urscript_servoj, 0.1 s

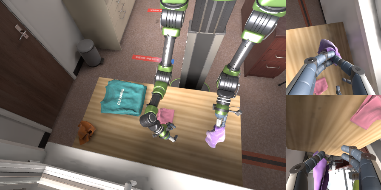R joints 6 28 82 49 -87 166, 622 -122 975, -29 53 -80, -87 -50 -2, 40, tips 0 -29 146, 12 28 147, -12 28 147. L joints -21 20 128 -14 -91 167, 578 105 1141, 37 21 -91, 89 -36 28, 0, tips 0 5 145, 12 -6 147, -12 -7 147. Torso joints 649. Base. Camera 881 -146 2022, -41 -20 -89, -21 97 -11
servoj([0.0978, 0.4848, 1.4233, 0.8530, -1.5161, 2.8898]) # right
rq_move(174) # right
set_thumb([0.000, -0.029, 0.146]) # right
set_index([0.012, 0.028, 0.147]) # right
set_middle([-0.012, 0.028, 0.147]) # right
servoj([-0.3736, 0.3545, 2.2422, -0.2499, -1.5852, 2.9070]) # left
rq_move(255) # left
set_thumb([0.000, 0.005, 0.145]) # left
set_index([0.012, -0.006, 0.147]) # left
set_middle([-0.012, -0.007, 0.147]) # left
set_torso([0.649])
set_base([0.000, 0.000, 0.0000])

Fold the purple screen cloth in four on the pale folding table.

servoj([0.0541, 0.5139, 1.3431, 0.8904, -1.4796, 2.9229]) # right
set_thumb([0.000, -0.030, 0.146]) # right
set_middle([-0.012, 0.029, 0.147]) # right
servoj([-0.3942, 0.3600, 2.2351, -0.3250, -1.5979, 2.9514]) # left
set_thumb([0.000, -0.011, 0.136]) # left
set_index([0.012, 0.010, 0.140]) # left
set_middle([-0.012, 0.007, 0.141]) # left
set_base([0.000, 0.000, 0.0002])
